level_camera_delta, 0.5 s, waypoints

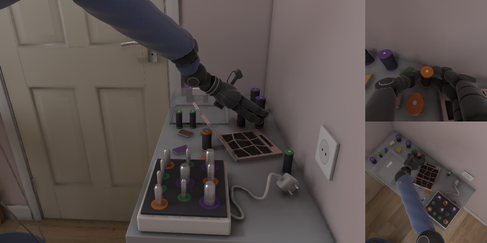R 241 390 904, 81 57 14, 16 0 -99, 22, tips 0 -22 176, 15 22 178, -15 22 178. Base. Camera 441, -1 41 91, 100 3 0

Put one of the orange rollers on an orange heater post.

R491438489500499500485t500509497i500493498m500493498 B500500500
